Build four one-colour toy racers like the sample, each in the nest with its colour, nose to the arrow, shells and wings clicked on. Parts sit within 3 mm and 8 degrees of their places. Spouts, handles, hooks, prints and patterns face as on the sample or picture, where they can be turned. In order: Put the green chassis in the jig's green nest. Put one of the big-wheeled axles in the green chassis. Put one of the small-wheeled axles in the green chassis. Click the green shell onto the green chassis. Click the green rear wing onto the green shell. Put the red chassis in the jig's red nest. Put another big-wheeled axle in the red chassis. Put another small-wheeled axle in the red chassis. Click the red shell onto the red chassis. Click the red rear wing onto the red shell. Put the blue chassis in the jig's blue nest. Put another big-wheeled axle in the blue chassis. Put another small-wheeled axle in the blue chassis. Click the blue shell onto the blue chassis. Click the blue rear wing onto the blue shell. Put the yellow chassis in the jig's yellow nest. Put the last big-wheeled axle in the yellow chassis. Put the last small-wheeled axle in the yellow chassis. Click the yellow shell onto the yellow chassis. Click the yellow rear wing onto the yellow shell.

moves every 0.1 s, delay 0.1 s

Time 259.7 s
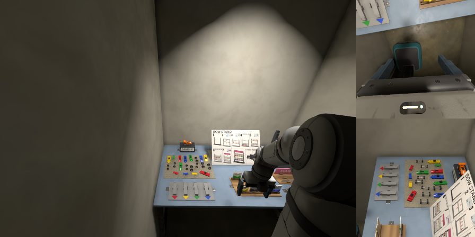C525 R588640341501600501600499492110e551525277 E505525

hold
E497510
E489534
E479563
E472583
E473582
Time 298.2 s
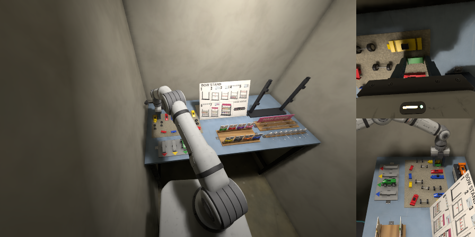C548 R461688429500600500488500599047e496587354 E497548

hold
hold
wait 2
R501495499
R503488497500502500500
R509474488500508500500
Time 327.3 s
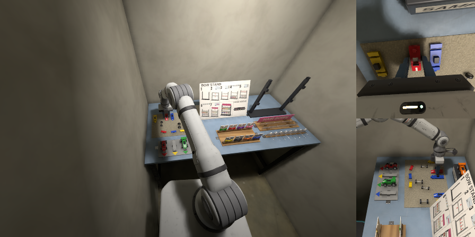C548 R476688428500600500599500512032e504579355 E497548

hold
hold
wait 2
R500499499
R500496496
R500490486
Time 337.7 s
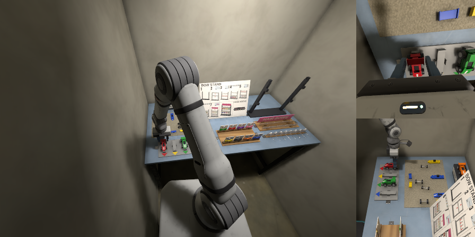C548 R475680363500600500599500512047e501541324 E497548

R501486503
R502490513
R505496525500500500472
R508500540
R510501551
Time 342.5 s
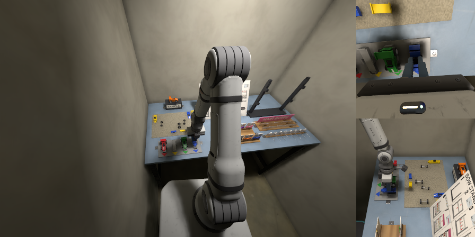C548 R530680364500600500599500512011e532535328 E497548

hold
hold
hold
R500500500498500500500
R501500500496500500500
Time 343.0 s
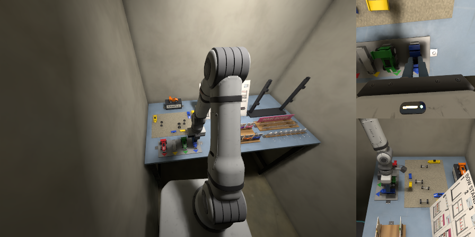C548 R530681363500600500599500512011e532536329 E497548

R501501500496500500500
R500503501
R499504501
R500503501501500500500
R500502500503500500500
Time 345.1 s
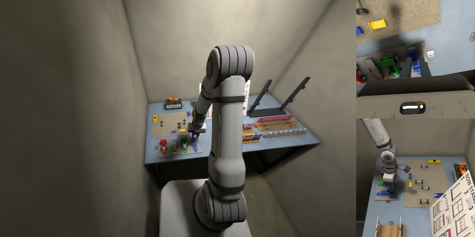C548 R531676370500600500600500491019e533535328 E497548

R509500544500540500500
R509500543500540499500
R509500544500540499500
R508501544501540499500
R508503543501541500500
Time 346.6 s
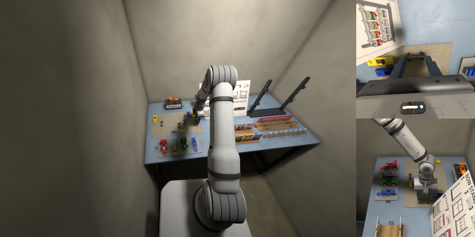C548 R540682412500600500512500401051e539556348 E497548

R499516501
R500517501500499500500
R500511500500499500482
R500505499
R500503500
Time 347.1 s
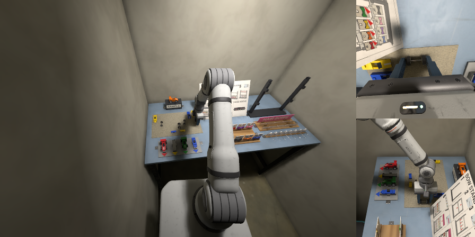C548 R540688413500600500514500401045e539559351 E497548

R500502500
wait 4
R500501499
R499499498500498500500
R498494491500492500500
R496488484500484500500
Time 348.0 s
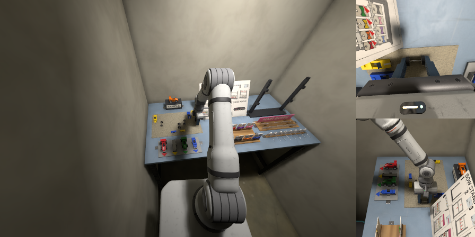C548 R540688412500600500515500401043e539559351 E497548

R494483474500474500500
R492482466500465500500
R491482462500461501500
R491483461500460501500
R491488461499460500500
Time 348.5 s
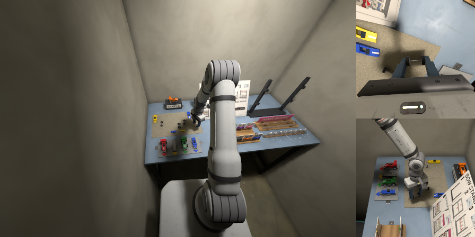C548 R536680399500600500559500419043e537548342 E497548

R490493461499460500500
R490498461499460500500
R491501462500461501500
R492505464500463501500
R492508469500467500500
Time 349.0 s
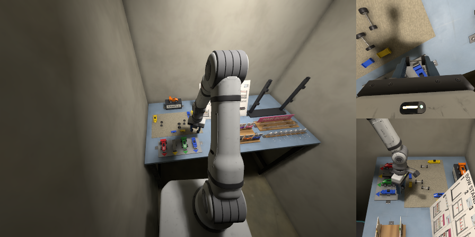C548 R532677379500600500597500477043e534538332 E497548

R495507478500477500500
R497505488500487500500
R499504495
R500504498
R500502500499500500500
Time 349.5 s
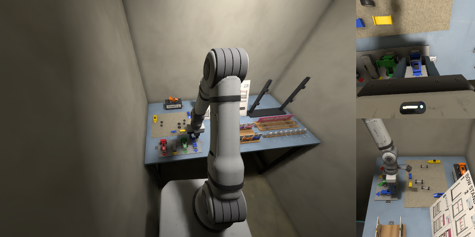C548 R529680370500600500599500512043e532537330 E497548

hold
R500500500500500500500
R500500500
hold
hold
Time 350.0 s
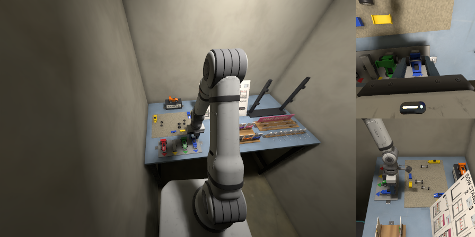C548 R529681369500600500599500512043e532538331 E497548

R500501499
R500504499
R501508499
R500510500
R500509500
R500506500
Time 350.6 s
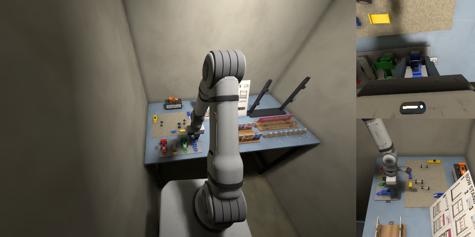C548 R529684369500600500599500512043e532539333 E497548

R500503500
hold
hold
hold
R500500500500500500510
R500500500500500500508
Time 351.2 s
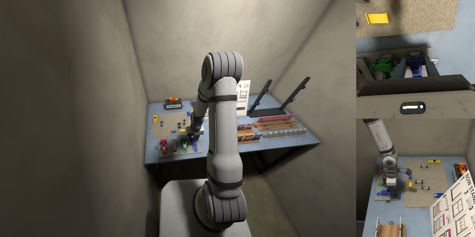C548 R529685369500600500599500512043e532541334 E497548

hold
hold
R500497500
R500493500
R500487500
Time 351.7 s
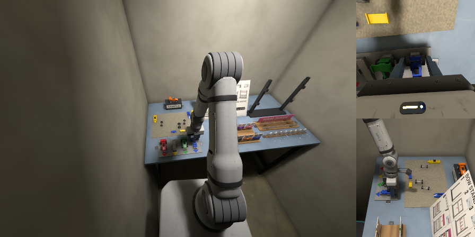C548 R529685369500600500599500512051e532540334 E497548

R500481500500499500500
R498482505500494500500
R495490514500487500500
R491497526500476500500
R487500537500466500500
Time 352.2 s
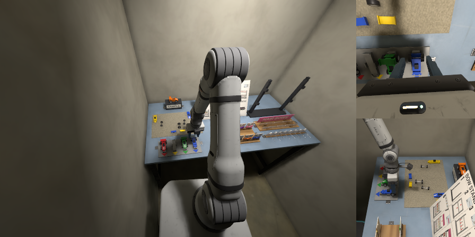C548 R528678372500600500598500521051e532537330 E497548

R484500544500460501500
R483501547500457501500
R483501548500456501500
R484501548500456500500
R485503546501458500500
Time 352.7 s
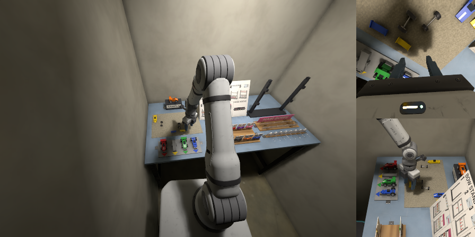C548 R521678393500600499563501578051e528545338 E497548

R485507542501461501500
R488509532501469501500
R493507521500480500500
R497504510501490500500
hold
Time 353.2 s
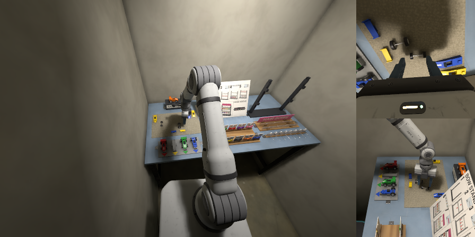C548 R514681411500600499508501600051e524556347 E497548

hold
hold
hold
R501509500
R502517501
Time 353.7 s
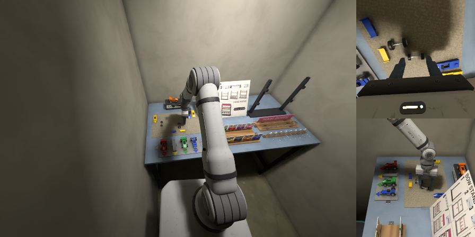C548 R514682413500600500505500600051e524557348 E497548

R501519501
R500513500500499500482
R500507499
R500503500500500500500
hold
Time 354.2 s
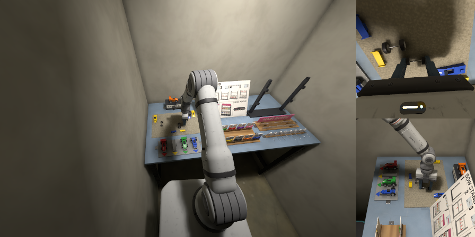C548 R514689413500600500504500600044e524561351 E497548

hold
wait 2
R501496499
R501489497500502500500
R504473487500509500500
R507460474500518500500
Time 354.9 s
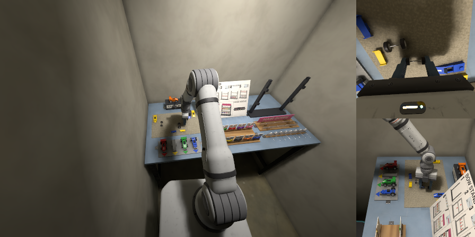C548 R515686412500600500507500600043e524560350 E497548

R512458459500530500500
R516466447499538499500
R517480441499542499500
R517492439499544500500
R518502439499544500500
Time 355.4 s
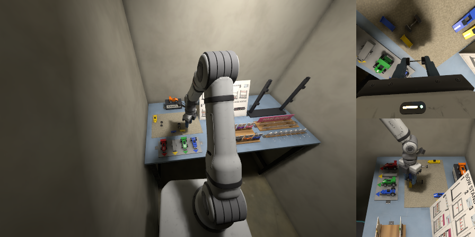C548 R522670388500600501561499579043e528540333 E497548

R518508440499544500500
R517518443499541499500
R514526450500536499500
R510525466500525499500
R506517481499515500500
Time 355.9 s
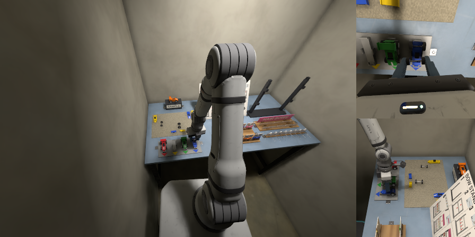C548 R530678360500600500598500520043e532533325 E497548

R502509492
R501505497
hold
hold
hold
R500501500
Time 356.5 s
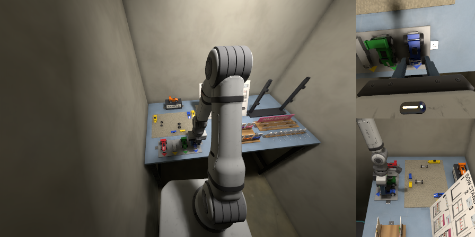C548 R531682357500600499599500512043e533535328 E497548

R500503500
R500506500
R500508500
R500507500
R500505500
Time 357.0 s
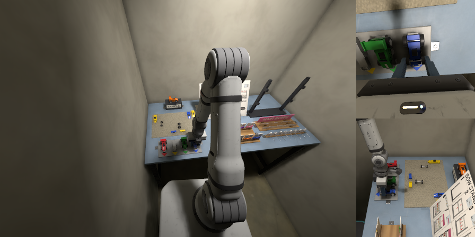C548 R531685357500600499599500512043e533537330 E497548

hold
hold
hold
R500500499501501500510
R500500499501501500508
R500500500500500500500
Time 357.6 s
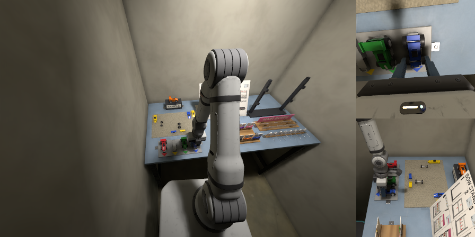C548 R531686357500600500599500512043e533538331 E497548

hold
R500497500
R500493499
R500487502
R499482507
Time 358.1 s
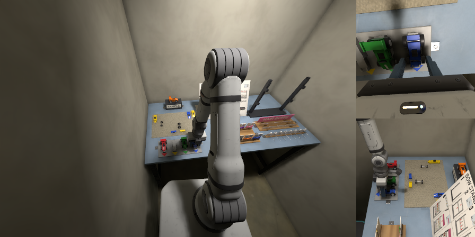C548 R531684357500600500599500512051e533537330 E497548

R499482519500500500481
R497490535
R496497550
R495501559
R495500562
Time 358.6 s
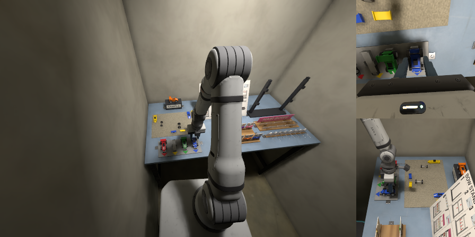C548 R530678370500600500599500512033e533536329 E497548

R495500563
R495500563
R495500563
R495501563
R495502563
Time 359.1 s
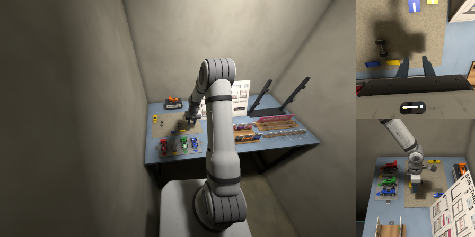C548 R527678402500600499599500512032e532549342 E497548

R495504560
R496507556
R497508544
R498507528
R499503513
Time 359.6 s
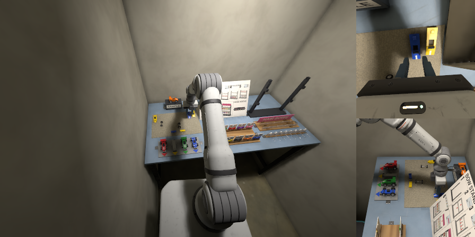C548 R525681430500600499599500512032e531568355 E497548

R500501504
hold
R500500500
hold
R500504500
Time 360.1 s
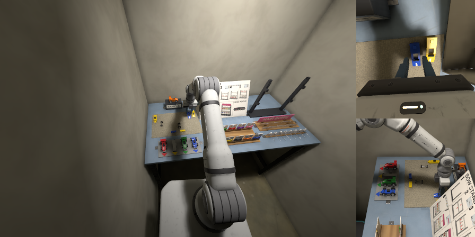C548 R525682434500600500599500512032e530571357 E497548

R500514500
R500519500
R500516500
R500509500500500500481
R500504500
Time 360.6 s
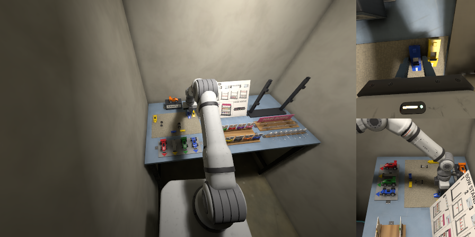C548 R525688434500600500599500512032e530575359 E497548

R500501500
hold
hold
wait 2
R500495499
R501488496
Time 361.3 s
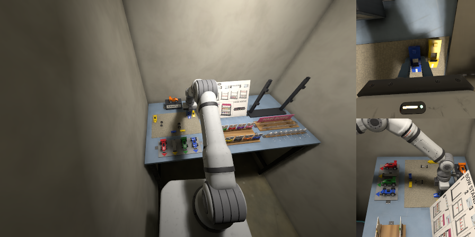C548 R525689434500600500599500512024e530576359 E497548

R501474486
R502464474
R503465457
R504475445
R505488438
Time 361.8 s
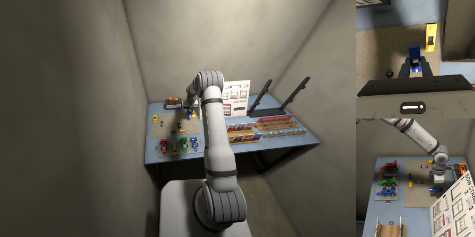C548 R526677424500600500599500512024e531560351 E497548

R505495436
R505499435
R504500436
R504501437
R504503438
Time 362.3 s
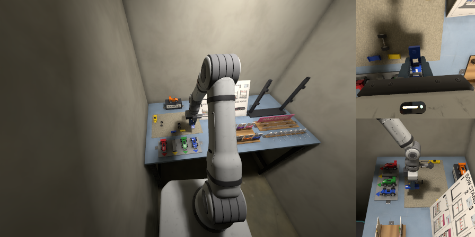C548 R528674392500600500599500512024e532541335 E497548

R505508441
R504513448
R503512464
R501509480
R501505492
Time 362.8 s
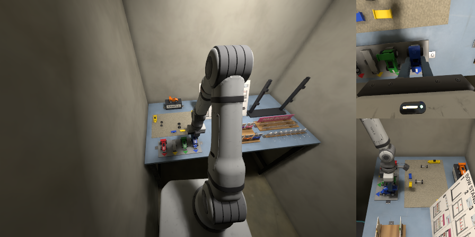C548 R530678365500600500599500512024e533535327 E497548

R500504497
hold
R500501500
hold
hold
R500502500
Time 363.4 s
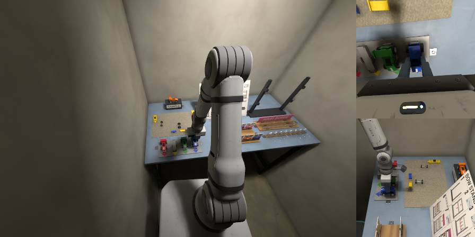C548 R530680363500600500599500512024e533535328 E497548

R500504500
R500507500
R500508500
R500508500
R500508500
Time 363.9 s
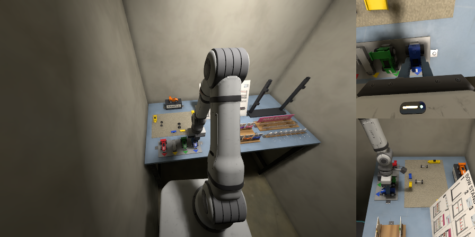C548 R530683363500600500599500512024e532537330 E497548

R500509500
R500511500
hold
hold
R500506500
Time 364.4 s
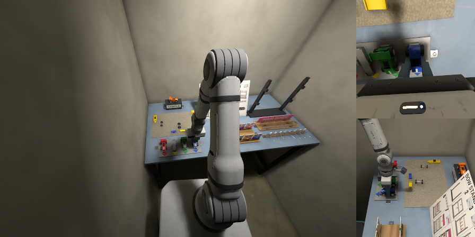C548 R530683364500600500599500512024e532538332 E497548

R500503500500500500510
R500502500500500500508
hold
hold
R500498499
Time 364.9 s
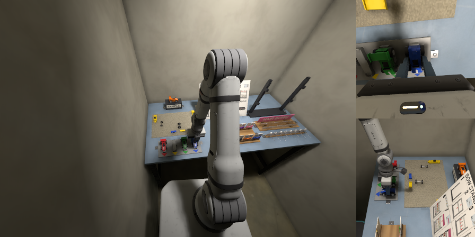C548 R530684363500600499599500512032e532538331 E497548

R500494500
R500488500
R499480500
R497475501
R489480508500499500500
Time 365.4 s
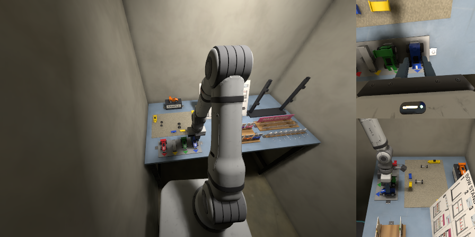C548 R530678363500600500599500512032e533535327 E497548

R478490515500499500515
R464498525500499500500
R454501531500499500500
R449505534500498500500
R448509535
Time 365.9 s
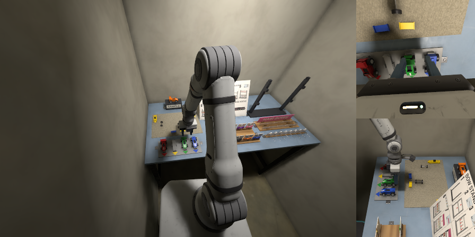C548 R514674374500600500599500514047e525535326 E497548

R451515533
R457518529500499501500
R470516520
R483510511501499500500
R494504504
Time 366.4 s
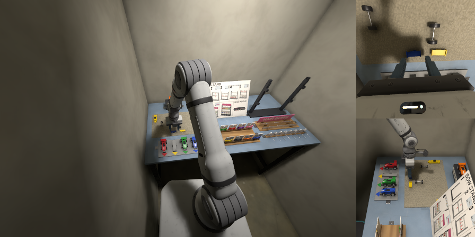C548 R493681388500600499599500516047e512547336 E497548

hold
hold
hold
R500508500
R501516501
